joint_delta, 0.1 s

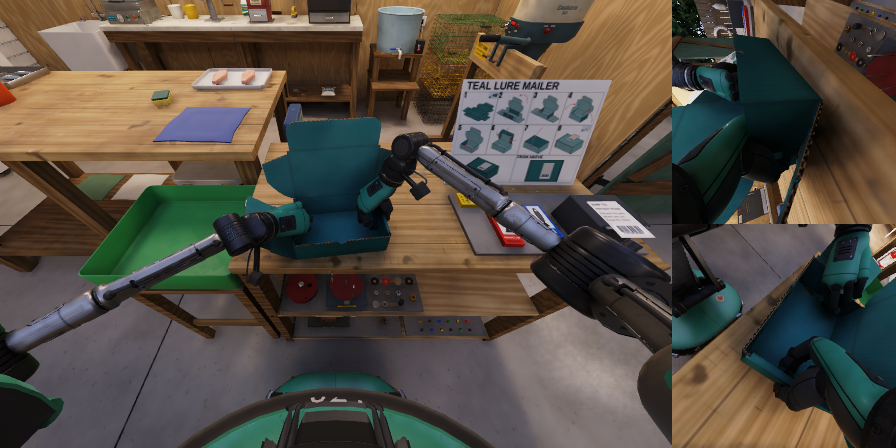R joints 58 29 -56 81 73 -88 -57, 501 -116 30, 4 -31 -95, -13 94 -32, 8, tips 16 35 123, 23 58 124, 6 58 123, -10 42 61, -22 40 54. L joints 32 50 -55 114 25 -33 -34, 516 106 25, 76 12 -64, -14 99 2, 0, tips 10 -41 122, 20 -53 125, 8 -52 123, -10 -43 56, -22 -42 51. Torso joints 285. Base. Head 0 46. Camera 113 -1 495, 64 0 -77, 0 -100 0

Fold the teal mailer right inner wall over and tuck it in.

R501491499493499503503492t500499500i500502500m500502500r500499500l501500501 L504496491485512504493500t509469485i499515493m497512494r500500500l500500500 B500500500
